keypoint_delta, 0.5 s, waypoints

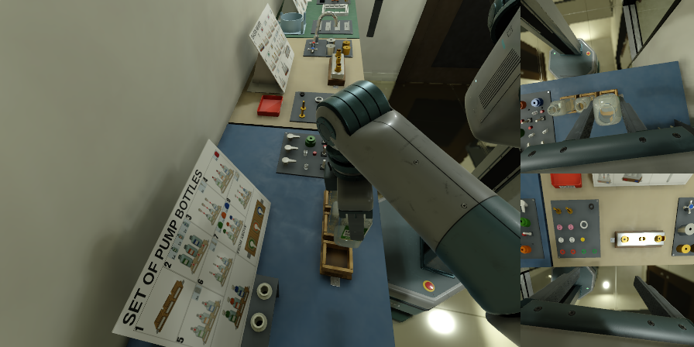R 412 385 1045, 0 100 0, 36 0 93, 128. L 163 447 239, 24 97 -5, -21 0 -98, 52. Base. Camera 662, -5 77 64, 100 7 0

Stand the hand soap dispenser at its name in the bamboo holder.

R500500500500500500500500500 L502541488532501541462501518 B500500500
